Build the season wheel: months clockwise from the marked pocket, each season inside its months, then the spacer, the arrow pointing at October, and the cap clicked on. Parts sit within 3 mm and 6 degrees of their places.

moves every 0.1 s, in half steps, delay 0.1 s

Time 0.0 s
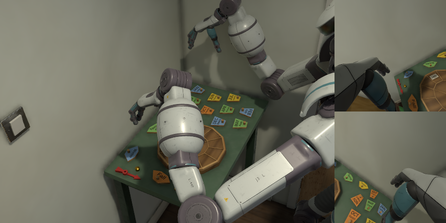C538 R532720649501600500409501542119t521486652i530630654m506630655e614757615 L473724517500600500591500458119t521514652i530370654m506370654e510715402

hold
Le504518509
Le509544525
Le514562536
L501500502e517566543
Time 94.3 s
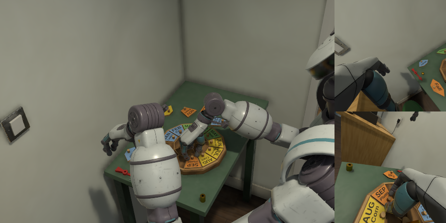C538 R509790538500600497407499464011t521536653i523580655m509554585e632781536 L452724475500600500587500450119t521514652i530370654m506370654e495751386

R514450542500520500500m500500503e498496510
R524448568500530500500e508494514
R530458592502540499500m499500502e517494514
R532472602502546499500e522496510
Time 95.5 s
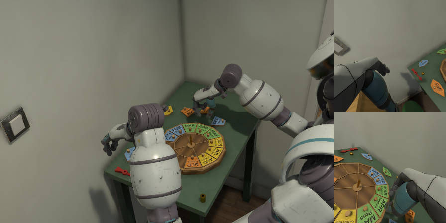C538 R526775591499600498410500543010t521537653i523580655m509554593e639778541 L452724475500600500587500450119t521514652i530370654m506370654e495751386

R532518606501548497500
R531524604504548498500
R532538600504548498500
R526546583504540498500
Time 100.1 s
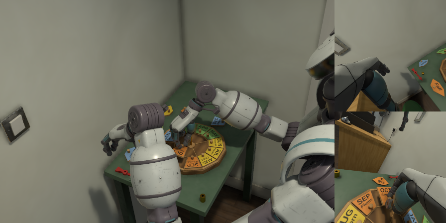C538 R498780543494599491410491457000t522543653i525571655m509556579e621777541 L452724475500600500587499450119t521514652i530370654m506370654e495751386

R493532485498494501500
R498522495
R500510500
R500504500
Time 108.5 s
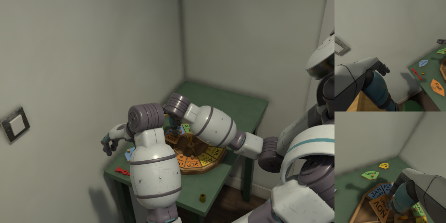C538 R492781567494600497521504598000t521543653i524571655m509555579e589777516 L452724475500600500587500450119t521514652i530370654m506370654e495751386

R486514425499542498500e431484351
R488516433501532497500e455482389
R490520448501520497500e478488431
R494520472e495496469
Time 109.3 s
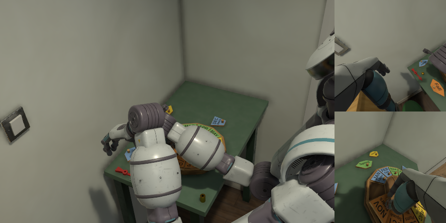C538 R489787548493600499552505585000t521543653i524571655m509555579e575775483 L452724475500600500587499450119t521514652i530370654m506370654e495751386

hold
R500500500
hold
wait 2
R501506502497508497500e483488481
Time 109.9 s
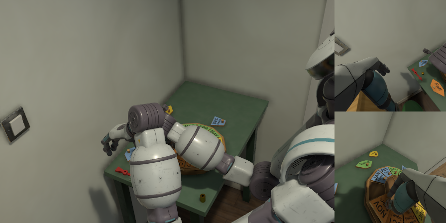C538 R489787548493600499552505585000t521543653i524571655m509555579e575775483 L452724475500600500587500450119t521514652i530370654m506370654e495751386

R502514504492516497500e470478467
R500516500494512496500e479484477
R500512500e496498495
R503508503
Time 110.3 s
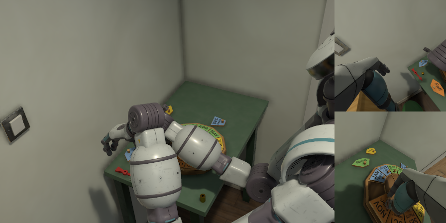C538 R489789548495600495558507581000t521543653i524571655m509555579e571772479 L452724475500600500587500450119t521514652i530370654m506370654e495751386

R506502504
R505500502503500497500
R502502499504500494500t503509498i501490497e494496496
R497504499505500491500t501503499i501497499e490492491
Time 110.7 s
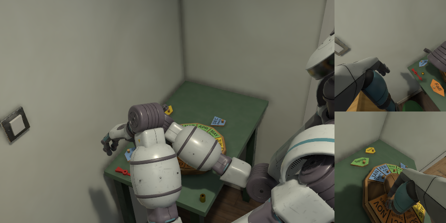C538 R490790549496600496558506581000t521543653i524571655m509555579e572772479 L452724475500600500587500450119t521514652i530370654m506370654e495751386

R495504498505500491500t499500500i500501500
R497502499504500494500i500501500
Rt500499500i500501500
Ri500501500
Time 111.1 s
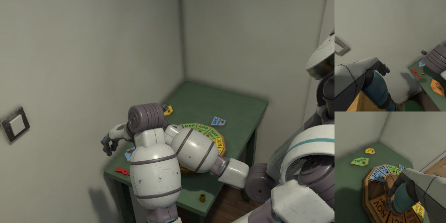C538 R489791549502600499558499581002t521541653i524573655m509555579e570771479 L452724475500600500587500450119t521514652i530370654m506370654e495751386

Rt501497500i500503500
Rt501494500i499506500m500499503
Rt500495500m500500505
Rt500498500m500497507
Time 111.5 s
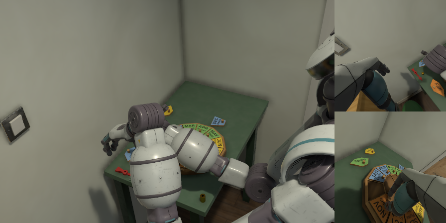C538 R489791549502600499559499581009t522537653i524577655m509555581e570771479 L452724475500600500587500450119t521514652i530370654m506370654e495751386

R500498500t500501500m500499508
R500488500t500501500m500501505e491494491
R503472503m499502504e486490484
R514450511m499500503e486488482
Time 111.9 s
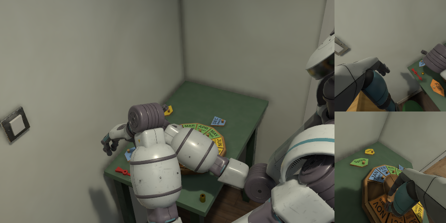C538 R490789549502600499559499581010t521536653i523579655m509554589e570771478 L452724475500600500587500450119t521514652i530370654m506370654e495751386

R528438525500496500500m500500503e491492491
R550444543500494500500m500500502e506506508
R567462558502492499500e526520528
R576482567502492499500m500500501e544532544
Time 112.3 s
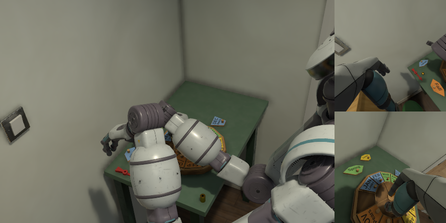C538 R497778555502600499556500583010t521536653i523579655m508554592e568770476 L452724475500600500587499450119t521514652i530370654m506370654e495751386

R578492570500492500500e550534554
R580502571500492500500e557536558
R579500570500492500500e560532561
R579500570500492500500e564528564
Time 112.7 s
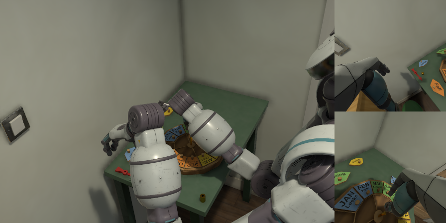C538 R514776570501600500551499586010t521536653i523579655m509554593e579777487 L452724475500600500587499450119t521514652i530370654m506370654e495751386

R579502570501492502500e566526565
R579508570501492502500e574526568
R578508570500492500500e573522561
R577514569500492500500e566516545
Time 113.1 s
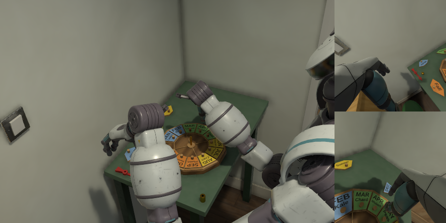C538 R528776583501600500546500589010t521536653i523579655m509554593e593783501 L452724475500600500587499450119t521514652i530370654m506370654e495751386

R576524567500492500500e563516529
R572538562501492502500e575516530
R561544554501494502500e575514526
R542546534e554510509
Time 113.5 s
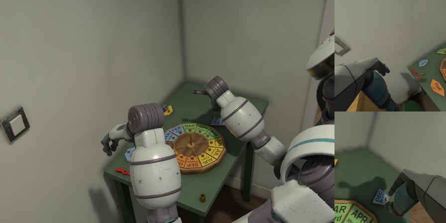C538 R546783599500600500540500592010t521536653i523579655m509554593e608786509 L452724475500600500587500450119t521514652i530370654m506370654e495751386

R521542517500498500500
R505530506
R501518502
hold
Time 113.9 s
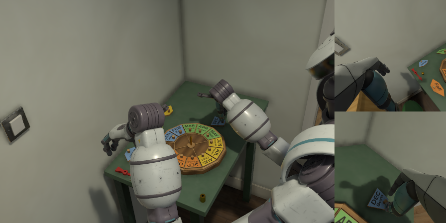C538 R550790603500600499539500592010t521537653i523579655m509554593e616788510 L452724475500600500587500450119t521514652i530370654m506370654e495751386

hold
R500500500
hold
hold
R499502498
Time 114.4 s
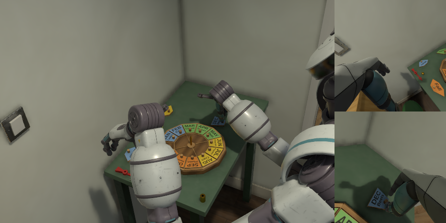C538 R550791603500600500539500592010t521537653i523579655m509554593e616788509 L452724475500600500587500450119t521514652i530370654m506370654e495751386

R497512499502500499500
R498522501t500501500i500497500
R500526500502500499500t500505500i500494500
R500522500i501494500
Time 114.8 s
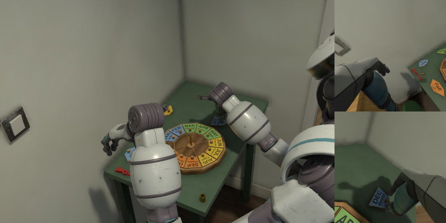C538 R550792602500600500539499592010t521537653i523579655m509554593e617788508 L452724475500600500587500450119t521514652i530370654m506370654e495751386

R500514500t500504500i501493500
R500506500t500504500i501494500
Rt500500499i500498499
Rt500505498i501494497m500500499
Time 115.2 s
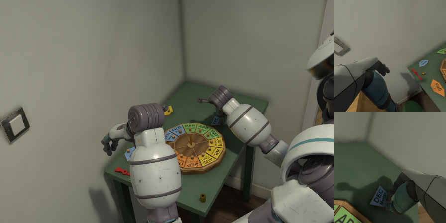C538 R550796603501600501539499592002t521541653i524572656m509554593e618789507 L452724475500600500587500450119t521514652i530370654m506370654e495751386

R500504500t501511497i502489496m500499496
Rt501514496i502486495
R500500500m500500496
R499488498m500500496
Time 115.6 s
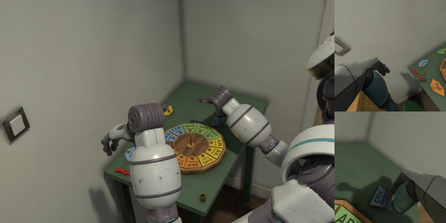C538 R550796602501600501539499592000t521542653i524570655m509554590e618789507 L452724475500600500587500450119t521514652i530370654m506370654e495751386

R494472496m500500496
R476452486500496500500m500500496
R457442473501492502500
R437448456501488502500m500500496e462492504
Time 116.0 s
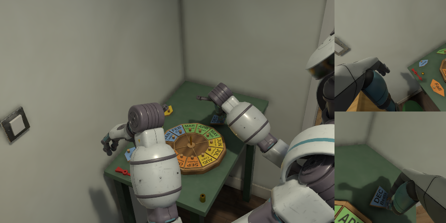C538 R548791601500600501538499593000t521542653i524570655m509554585e615788508 L452724475500600500587500450119t521514652i530370654m506370654e495751386

R422462447502486504500e461492496
R413476443502486504500m500501497e459492486
R410482442502486504500e456490480
R410492442500486504500e459492477
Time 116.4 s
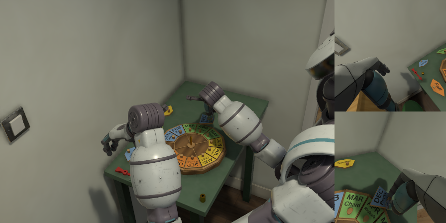C538 R532782591498600503529498596000t521542653i524570655m509554581e607786507 L452724475500600500587500450119t521514652i530370654m506370654e495751386

R410496442501486506500t502513497m500501498e464492483
R409498440501484506500e477492508
R410498442502484504500e479490512
R413500443500486504500e470488502
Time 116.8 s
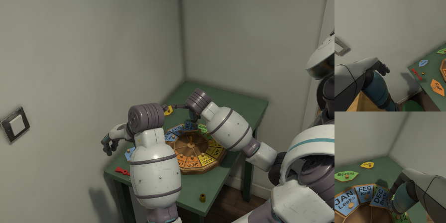C538 R513781578495600503519498598000t521542653i524571655m509556578e599784505 L452724475500600500587500450119t521514652i530370654m506370654e495751386

R412500441501486506500e473486512
R413504443500486504500e473486514
R421508450500488504500e470488500
R442516463500490504500e483492506
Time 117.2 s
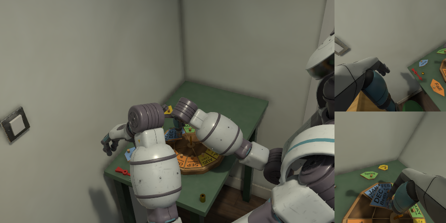C538 R494781566493600504509497600000t521542653i524571655m509556578e593781507 L452724475500600500587500450119t521514652i530370654m506370654e495751386

R468526477e505498520
R488524492499498503500e511500519
R497518499
R500510500
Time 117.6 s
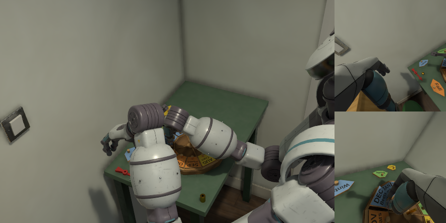C538 R485786560491600503504497600000t521542653i524571655m509556578e592780510 L452724475500600500587500450119t521514652i530370654m506370654e495751386

hold
hold
hold
hold
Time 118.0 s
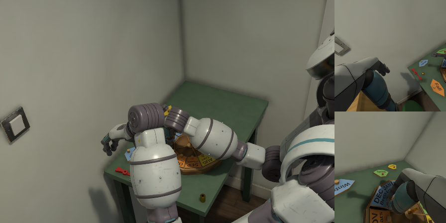C538 R485787560490599503504498600000t521542653i524571655m509556578e592780509 L452724475500600500587500450119t521514652i530370654m506370654e495751386

hold
R502506504496498500500
R501512506494498501500t503513496i502487496
R500514504494498501500
R501512502
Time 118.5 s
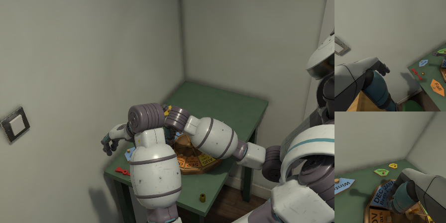C538 R485789561490599500503501600000t522543653i524571655m509556578e593781509 L452724475500600500587500450119t521514652i530370654m506370654e495751386

R504508500500500500500
R506502499501500497500
R504500498500500496500
R502500499500500491500t502510497i502490497
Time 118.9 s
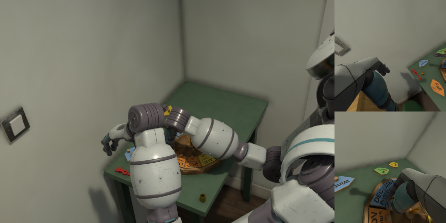C538 R486790561491600499503501600000t522543653i524571655m509556578e593781509 L452724475500600500587500450119t521514652i530370654m506370654e495751386

R498504501500500489500t501503499i501497499
R496504502500500489500t500499500i500501500
R497504499
Ri499501500
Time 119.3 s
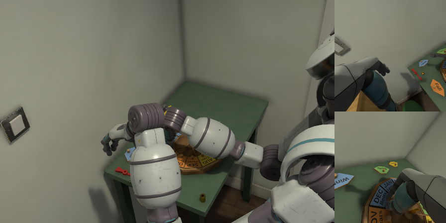C538 R486791561498600499503501600003t522541653i525572655m509556578e591779510 L452724475500600500587500450119t521514652i530370654m506370654e495751386

R500502500t500499500i499501500
Rt500497500i499503500
Rt500494500i499508500m500498503
Ri499510500m500499505
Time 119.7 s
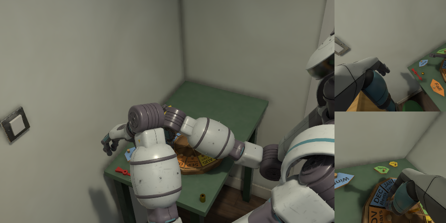C538 R486791561498600499503501600004t521540653i524573655m509556578e590779510 L452724475500600500587500450119t521514652i530370654m506370654e495751386

Rt500498500i499509500m500499510
Rt500501500i499506500
Ri500501500m500500504
R496496500i500499500m500500503
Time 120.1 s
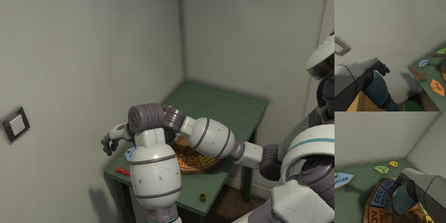C538 R486791561498600499503501600012t521536653i523582655m509554588e590779510 L452724475500600500587500450119t521514652i530370654m506370654e495751386

R487492499i500498500m500500503
R464490498i500497500
R437494497m500501503
R411496496502496499500e437458530
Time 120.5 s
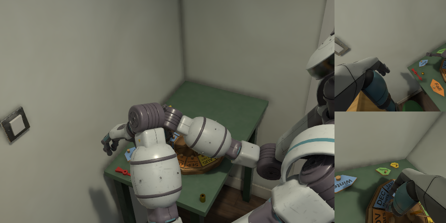C538 R481789561498600499503501600010t521537653i523580655m509554591e587778510 L452724475500600500587500450119t521514652i530370654m506370654e495751386

R398498497e431446542
R394498499502496499500e426438546
R394498497500494500500e423434532
R395502496500494500500e424428532
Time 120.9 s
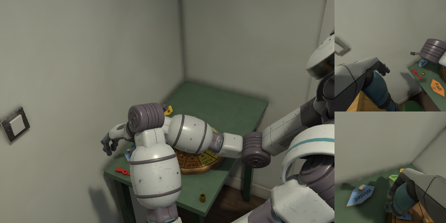C538 R460789560500600500500500600010t521537653i523579655m509555593e572767517 L452724475500600500587500450119t521514652i530370654m506370654e495751386

R395500495501496502500e425418538
R414502499501496502500e438428528
R439506501e456448515
R464508498e476468511
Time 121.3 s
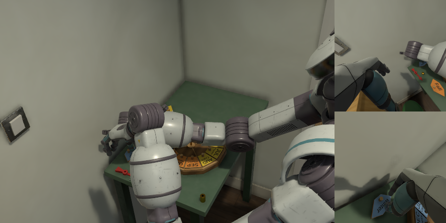C538 R440790560501600500497500600010t521537653i523579655m509555593e556750523 L452724475500600500587500450119t521514652i530370654m506370654e495751386

R482508499e490482511
R494506501e499494507
Re502500504
hold
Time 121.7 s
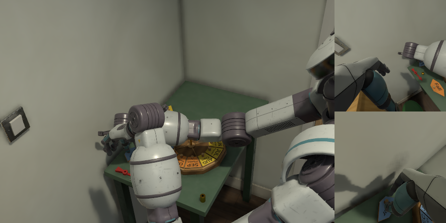C538 R437792560500600500497500600010t521537653i523579655m509555593e552745525 L452724475500600500587500450119t521514652i530370654m506370654e495751386

hold
hold
R501512502497500499500
R501522502497500497500t500501500i500499500
R501526502t500505500i501495500
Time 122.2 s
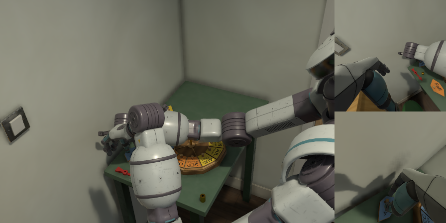C538 R437793560501600499497501600010t521537653i523579655m509555593e552745525 L452724475500600500587500450119t521514652i530370654m506370654e495751386

R498520501
R500516500t500505500i501495500e502500504
Rt500504500i500495500e502496510
R500504500t500504500i500495500
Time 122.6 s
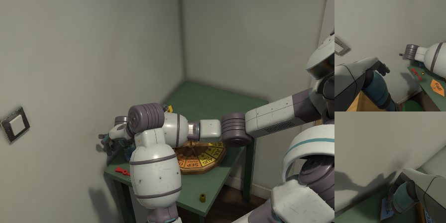C538 R437797560501600499497501600003t522542653i524574655m509555593e552745525 L452724475500600500587500450119t521514652i530370654m506370654e495751386

Rt500501500i500499500
Rt500506498i501495498m500500499
Rt501511496i502490496m500499496
R500502500t501514495i502486495
R503488501500498500500m500500496
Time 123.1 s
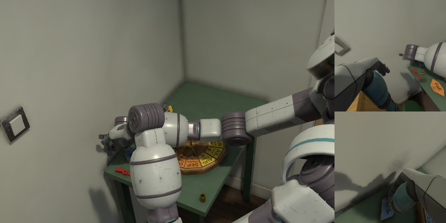C538 R437797560501600499497501600000t521543653i524573655m509555592e552745526 L452724475500600500587500450119t521514652i530370654m506370654e495751386

R504472500500494500500m500500496
R510454502499478498500m500500496
R519448503499460498500m500500496
R528454503499448498500
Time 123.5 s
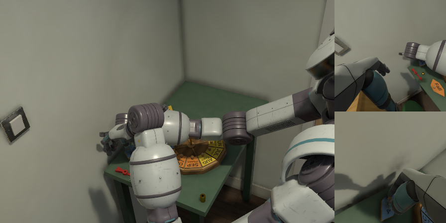C538 R437793560501600499493501600000t521544653i524572655m509554587e555746528 L452724475500600500587500450119t521514652i530370654m506370654e495751386

R532466503499444498500m500500496e565526563
R534472502499444498500e568522564
R537478503499444498500m500500496e569518561
R538482503499444498500e567514558
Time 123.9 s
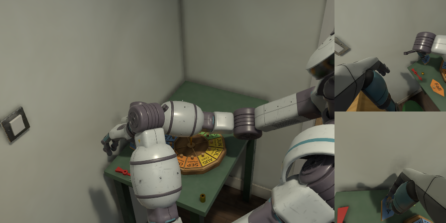C538 R443784560503600500457501590000t521544653i524572655m509554582e568752541 L452724475500600500587500450119t521514652i530370654m506370654e495751386

R540484502499444498500m500501498e569508557
R543488503499444498500
R544490505500442500500
R544494505499442498500
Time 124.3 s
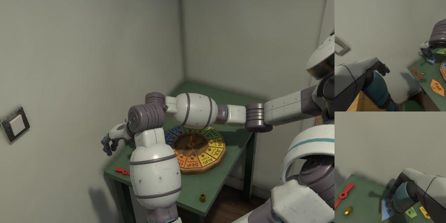C538 R452780561504600503422501562000t521544653i524572655m509555579e582753552 L452724475500600500587500450119t521514652i530370654m506370654e495751386

R543496503499444498500
R543496503499444498500
R545500504499444498500
R545498504500444500500
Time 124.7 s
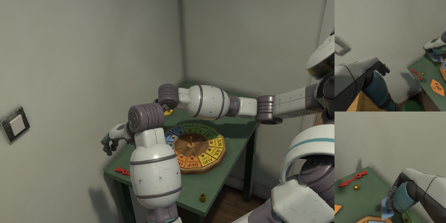C538 R460778561503600505405502530000t521544653i524572655m509555579e594752563 L452724475500600500587500450119t521514652i530370654m506370654e495751386

R544500505500444500500
R544500505499444498500
R544500505499444498500
R544502505497442499500
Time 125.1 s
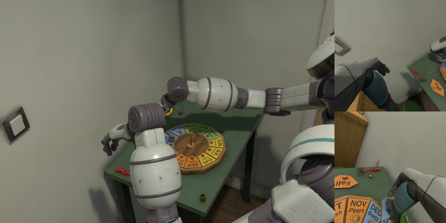C538 R471778562501600508401502485000t521544653i524572655m509555579e605748571 L452724475500600500587500450119t521514652i530370654m506370654e495751386

R544502505498442501500
R544500505500444500500
R544500505500444500500
R544502505499444498500t503512497
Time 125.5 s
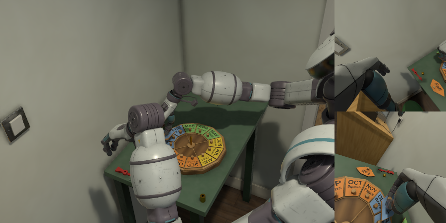C538 R480778563497600508416502446000t521544653i524572655m509555579e611744577 L452724475500600500587500450119t521514652i530370654m506370654e495751386

R544504505499444498500
R544504505500444500500
R544506505500444500500
R546510506499444498500
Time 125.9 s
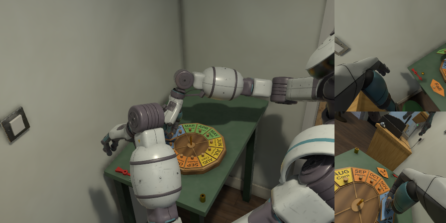C538 R489779563493600507444502417000t522544653i524572655m509555579e613741580 L452724475500600500587500450119t521514652i530370654m506370654e495751386

R544516506501446497500
R540526506501456497500
R532532503499468498500
R521530504499482498500
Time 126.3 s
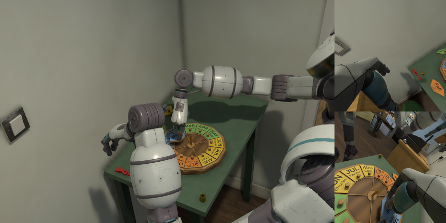C538 R498782564490599505479502402000t522544653i524572655m509555579e613739581 L452724475500600500587500450119t521514652i530370654m506370654e495751386

R507520501
hold
hold
R500500500
